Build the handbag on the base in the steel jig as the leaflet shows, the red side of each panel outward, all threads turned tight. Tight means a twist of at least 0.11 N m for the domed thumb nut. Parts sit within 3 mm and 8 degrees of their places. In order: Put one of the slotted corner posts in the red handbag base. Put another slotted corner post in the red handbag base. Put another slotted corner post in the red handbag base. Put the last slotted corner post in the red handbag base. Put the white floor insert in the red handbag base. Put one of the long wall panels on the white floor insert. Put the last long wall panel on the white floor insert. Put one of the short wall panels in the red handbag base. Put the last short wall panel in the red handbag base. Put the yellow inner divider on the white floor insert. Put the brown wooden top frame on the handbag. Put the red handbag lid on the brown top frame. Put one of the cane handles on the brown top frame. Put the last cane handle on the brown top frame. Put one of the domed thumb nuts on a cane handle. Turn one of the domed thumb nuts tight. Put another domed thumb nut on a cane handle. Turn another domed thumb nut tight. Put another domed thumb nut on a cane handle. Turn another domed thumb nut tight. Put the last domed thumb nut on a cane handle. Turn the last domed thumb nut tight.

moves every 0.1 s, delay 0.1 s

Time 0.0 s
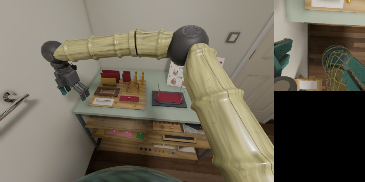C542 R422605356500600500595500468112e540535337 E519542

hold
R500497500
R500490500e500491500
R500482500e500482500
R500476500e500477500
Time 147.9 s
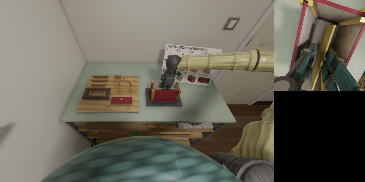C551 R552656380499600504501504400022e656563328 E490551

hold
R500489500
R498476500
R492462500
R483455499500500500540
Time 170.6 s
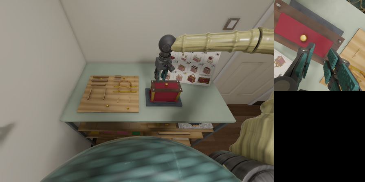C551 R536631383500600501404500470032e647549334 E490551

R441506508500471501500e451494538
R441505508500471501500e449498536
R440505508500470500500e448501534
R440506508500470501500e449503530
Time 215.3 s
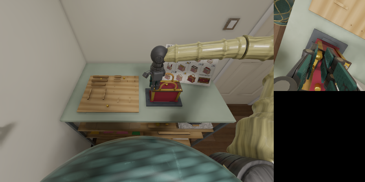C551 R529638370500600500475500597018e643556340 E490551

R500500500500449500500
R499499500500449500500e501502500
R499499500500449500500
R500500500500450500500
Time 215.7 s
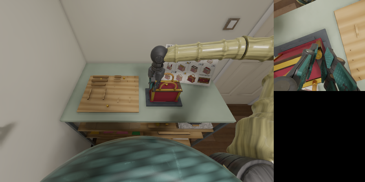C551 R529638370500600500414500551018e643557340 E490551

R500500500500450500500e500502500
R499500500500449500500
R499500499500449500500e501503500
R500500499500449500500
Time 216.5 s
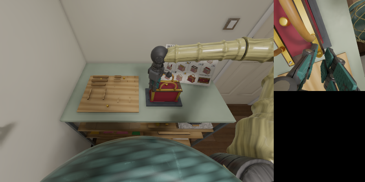C551 R530639370500600501447500415018e644558340 E490551

R499499500500449500500e500501500
R500499499500449500500
R500500499500450500500e500504500
R500500500500450500500
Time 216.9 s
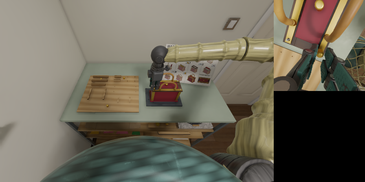C551 R530638370499600501522501402018e644559340 E490551

R500500500500449500500
R499499500500449500500e500501500
R499499499500449500500
R500500500500449499500e499501501
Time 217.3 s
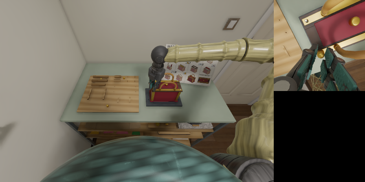C551 R529638370499600500584501445018e644559340 E490551

R500500500500449499500
R499500500500449500500e499504501
R499500500500450500500
R500500499500450500500
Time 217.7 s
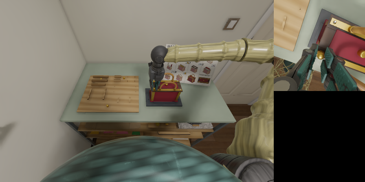C551 R529639370499600500598501520018e644560340 E490551

R500500499500449500500e499500500
R499500500500449500500
R500501500500454500500e500502500
R501505500500471500500
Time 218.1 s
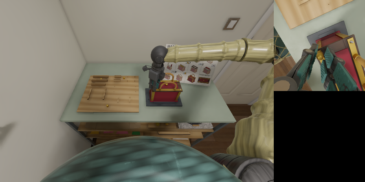C551 R529638370499600500557500582018e644560340 E490551

R502509499500488500500
R502506500500499500500
R500502500500508500482
R499500500500526500500e501502500
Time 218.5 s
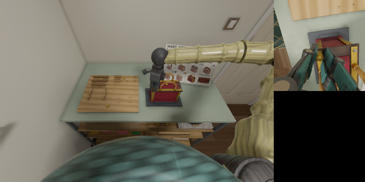C551 R530641370499600500543500590018e644561340 E490551

R499499499500543499500
R500499500500550499500
R500499500500551500500e501501499
R499499500500551500500
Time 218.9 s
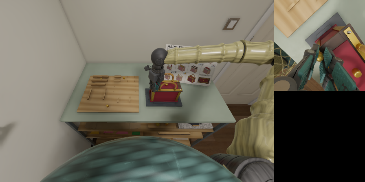C551 R530642370500600500588500547013e644561340 E490551

R499499500500550500500
R499499500501550500500e502501499
R499499500501551500500
R500499500500551500500
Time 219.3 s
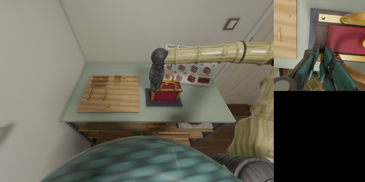C551 R530641370499600500596501472013e644562340 E490551

R500499500500551500500
R499499500500550500500e500500500
R499499500500550500500
R499499500500551500500
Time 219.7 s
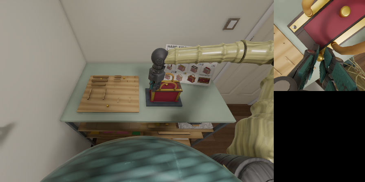C551 R530642370499600500549500413013e644561340 E490551

R499499500500551500500e500501500
R499499500500550500500
R500499500500550500500
R500499500500551500500e499501500
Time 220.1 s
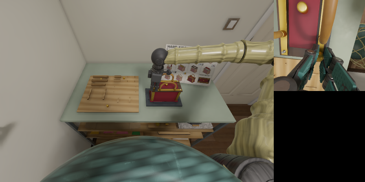C551 R530642370499600500474500403013e644561340 E490551

R499499500500551499500
R499499500500551499500
R499500500501551500500e500500500
R500500500501550500500
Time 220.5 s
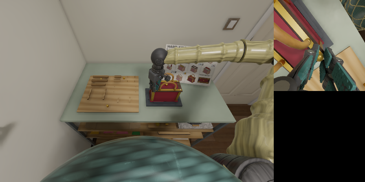C551 R530642370500600500414500450013e644560340 E490551

R500500500500550500500
R500500500500551500500e500500500
R499500500500551500500
R499500500500550500500
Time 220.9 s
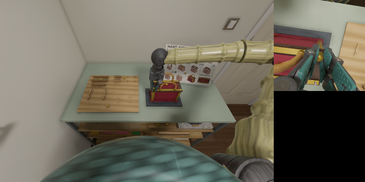C551 R530642370500600500403500524013e644561340 E490551

R500500500500550500500e499501500
R500500500500551499500
R500500499500551499500
R500500500500550500500e500501500
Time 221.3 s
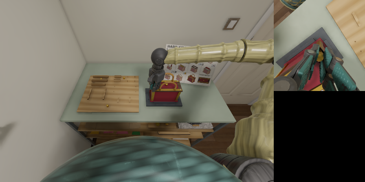C551 R530642370500600500447500585013e644560340 E490551

R500500500500544500510
R500500500500525500505
R499500500500508500500
hold
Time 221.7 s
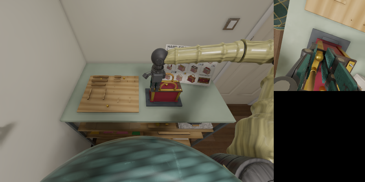C551 R530642370499600500496500600019e644560340 E490551

R499499499
R500499499
hold
hold
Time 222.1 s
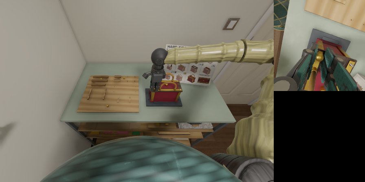C551 R530642370499600500496500600018e644560340 E490551

R498494500500501500500
R497489500500498500500
R497492500500480499500
R498497500500460499500e498501502
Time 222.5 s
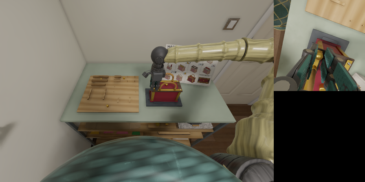C551 R530639370500600500491500600018e644559340 E490551

R499499500500451500500
R500500500500449500500
R500500499500449500500e500501500
R499500499500449500500
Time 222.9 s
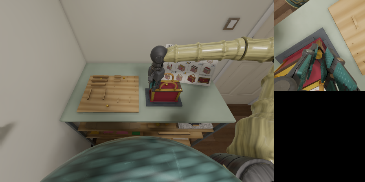C551 R529639370500600500426500567018e643558340 E490551

R499499500500449500500e500503500
R500499500500449500500
R500500500499450500500
R500500500499450500500e501503500
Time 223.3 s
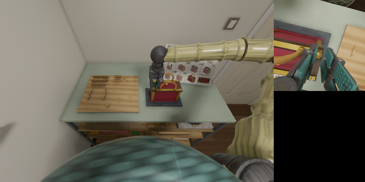C551 R529638370500600501400500496018e643559340 E490551

R499500500500449500500
R500500499500449500500
R500500499500449500500e502503499
R499500500500449500500
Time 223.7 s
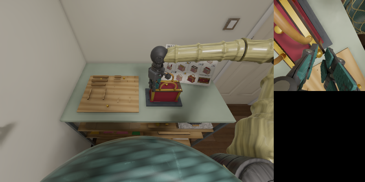C551 R529639370500600501431500427018e644560340 E490551

R499500500500449500500
R499499500500450500500e502500499
R500500499499450500500
R500500500499449500500e501504500
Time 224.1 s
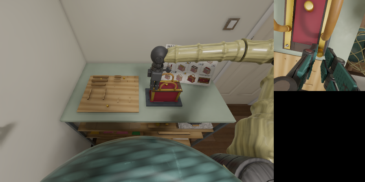C551 R529639370500600501502501400018e644560340 E490551

R499499500500449500500
R499500500500450500500
R500500500500450500500
R500499500500449500500e502503499
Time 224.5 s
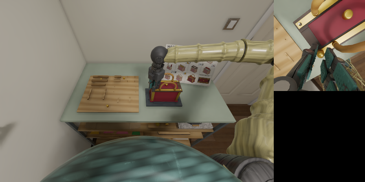C551 R529639370499600500571501430018e644561340 E490551

R499499499500449500500
R499500499500449500500
R500500500500449500500e500502500
R500500500500450500500
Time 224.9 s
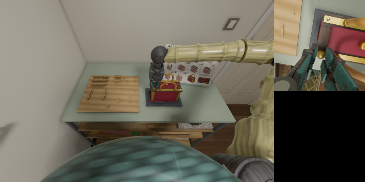C551 R529639370499600500600501501018e644561340 E490551

R500500500500449500500
R499500500500449500500e499503501
R499500500500450500500
R500501499500454500500
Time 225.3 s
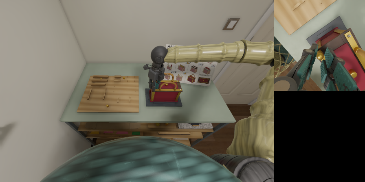C551 R529639370499600500571501571018e644562340 E490551

R502506499500470500500
R502510499500488499500
R501507500500499500500
R500502501500508500482
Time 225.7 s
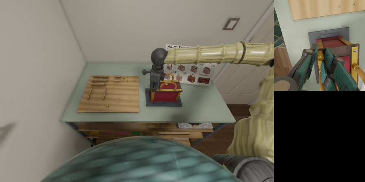C551 R530642370500600500540500591018e644563340 E490551

R500500500500526500500e502503499
R499500499500543500500
R499500499500550500500
R499500499500550500500e500501500
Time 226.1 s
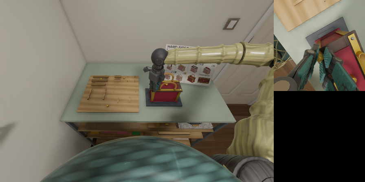C551 R530642370499600500577501563013e645564340 E490551

R499500499500550500500
R500500499500551500500
R500500499500551500500e501500499
R499500500500551500500
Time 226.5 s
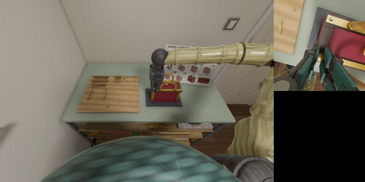C551 R530642370499600500600501491013e645563340 E490551

R499500500500550500500
R499500500500550500500e500500500
R499500500500551500500
R500500499500551500500e500502500
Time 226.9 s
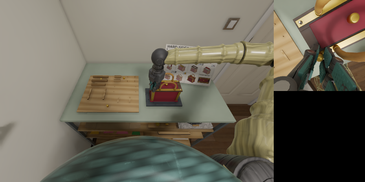C551 R530642370499600501565501424013e645563340 E490551

R500500499500550500500
R500500500500551500500
R499500500500551500500e498500501
R499500500500551500500
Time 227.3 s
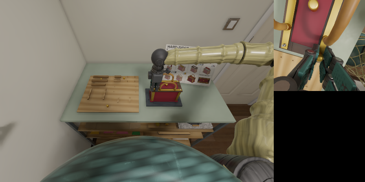C551 R530642370499600501493501400013e645563340 E490551

R499500500500550500500e501501500
R500500500500550500500
R500500500500551500500
R500500499500551500500e500501500
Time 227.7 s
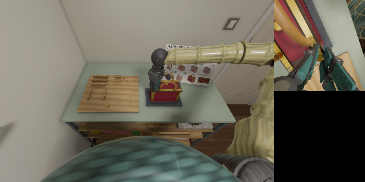C551 R530642370500600501426500433013e645563340 E490551

R500500500500551500500
R500500500500551500500
R499500499500550500500e500500500
R499500500500550500500
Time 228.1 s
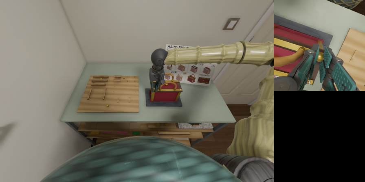C551 R530642370500600500400500505013e644562340 E490551

R500500500500551500500e500502500
R500500499500551500500
R500500499500550500500
R500500499500550499500e499500501
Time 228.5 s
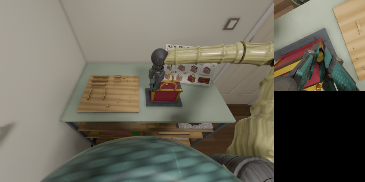C551 R530642370500600500432500573013e645563340 E490551

R499500499500551499500
R499500500500545500510
R500500500500525500505
hold
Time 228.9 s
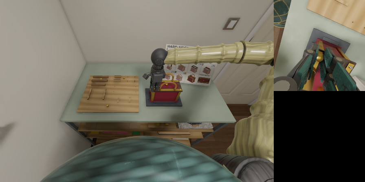C551 R530642370500600500493500600021e644562340 E490551

hold
hold
hold
R498494499500501500500
R496489499500498500500e499500501
